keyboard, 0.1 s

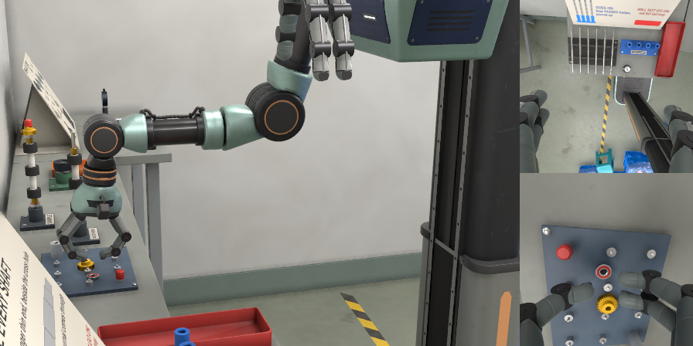R -307 538 1286, -13 99 -3, -91 -13 -39, 24, tips 0 -21 130, 12 20 130, -12 20 131. L 48 97 774, 0 100 0, -27 0 96, 126, tips 0 75 145, 12 -74 147, -12 -74 147. Base. Camera 1436, 0 28 96, 100 0 0

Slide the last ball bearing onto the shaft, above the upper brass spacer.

R> f7 i1 l2
